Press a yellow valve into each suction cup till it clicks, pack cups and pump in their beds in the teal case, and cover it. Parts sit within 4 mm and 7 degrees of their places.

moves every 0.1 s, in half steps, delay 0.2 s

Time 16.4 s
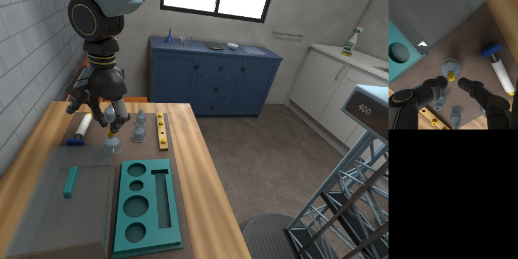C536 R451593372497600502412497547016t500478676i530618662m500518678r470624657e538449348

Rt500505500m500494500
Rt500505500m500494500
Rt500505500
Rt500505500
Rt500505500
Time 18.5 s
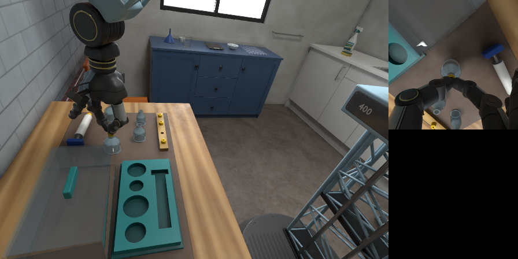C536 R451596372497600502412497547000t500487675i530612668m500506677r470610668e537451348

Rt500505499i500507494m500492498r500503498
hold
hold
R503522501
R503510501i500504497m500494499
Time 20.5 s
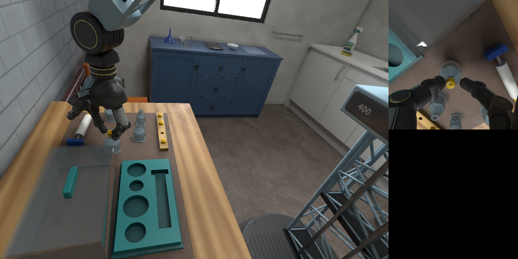C536 R451600372498600502412497547025t500475676i530623659m500522678r470624657e536453349

Rt500504500m500495500
hold
Rt500504500m500495500
Rt500504500m500495500
Rt500504500m500495500
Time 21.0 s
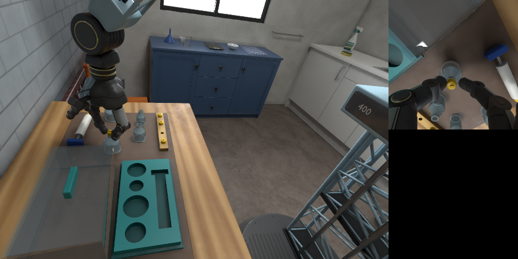C536 R451600372498600502412497547018t500477676i530624657m500519678r470624657e536453349

Rt500499500m500499500
Rt500513494i500497503m500479490r500497503
Rt500528486i500493506m500459475r500494505
Rt500538478m500447461r500493506
Ri500492506m500449462r500492506
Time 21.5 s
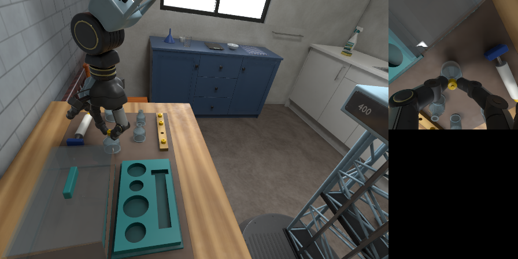C536 R451600372498600502412497547010t500480675i530622659m500514677r470622659e536453349

Ri500492506r500492506
Ri500492506r500492506
Ri500492505m500448462r500492505
Ri500492505r500492505
Ri500492505r500492505
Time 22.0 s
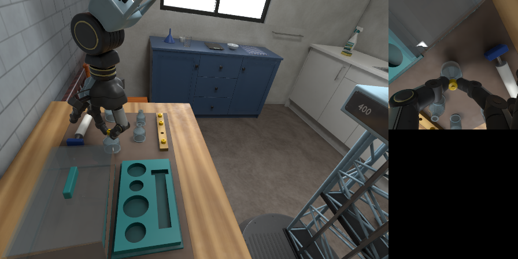C536 R451600372498600502412497547009t500482674i530611668m500514677r470611668e536453349

R500496500i500492505r500492505
R500494500i500492504r500492505
R502492499
R502492499
Ri500496502
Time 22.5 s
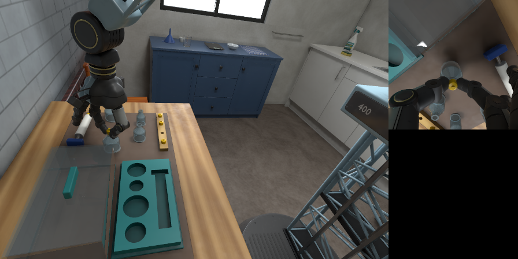C536 R451600372497600502412497547009t500482674i530600674m500514677r470600674e536453349

hold
hold
R500504500
R500510500t500528486m500458474
R500510500t500510496m500484493
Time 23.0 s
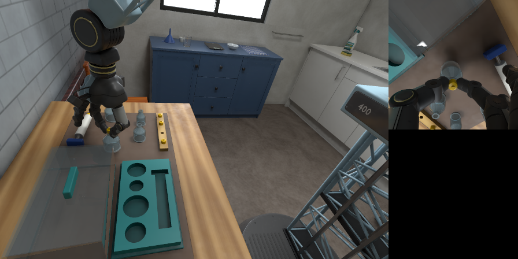C536 R451599372497600502412497547009t500482674i530595677m500514677r470598675e536452348

R500506500t500499500i500501500m500499500
Rm500501500
Rt500499500
hold
Rt500498499m500502499
Rt500497499
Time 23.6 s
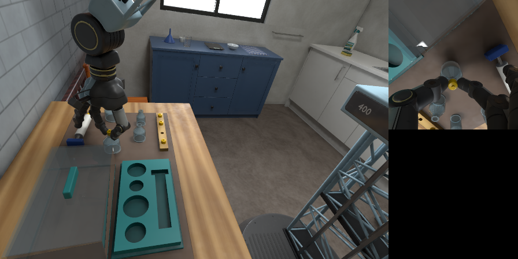C536 R451601372498600502412497547014t500479675i530596677m500517678r470598675e536453349

Rm500503499
Rt500498500m500501500
R500490500
R501478502500502500500
R511470504500512500500t500501500
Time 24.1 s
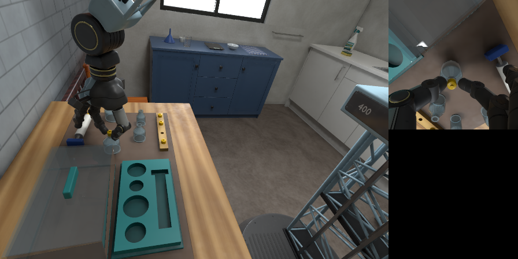C536 R451600372498600502412497547019t500476674i530596677m500519677r470598675e536453349

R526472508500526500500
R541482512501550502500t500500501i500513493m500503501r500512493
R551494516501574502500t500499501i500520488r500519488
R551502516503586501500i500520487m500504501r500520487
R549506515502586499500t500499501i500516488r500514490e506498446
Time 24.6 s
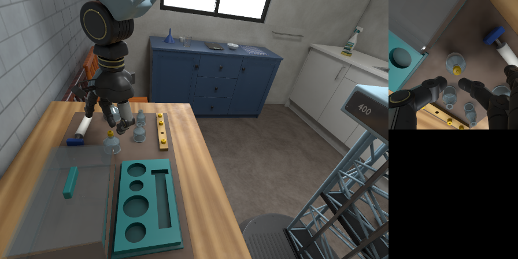C536 R459595375497600503434496575021t500476675i530606671m500521677r470607671e540446344

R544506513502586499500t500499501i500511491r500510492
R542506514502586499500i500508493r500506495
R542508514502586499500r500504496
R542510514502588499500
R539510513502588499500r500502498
